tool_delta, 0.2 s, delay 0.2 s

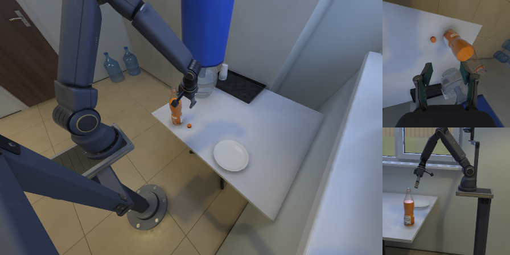R -29 424 506, -14 91 38, -83 -32 46, 62. Camera 693, 0 78 62, 100 0 0

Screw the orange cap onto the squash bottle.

R487475562519524440497
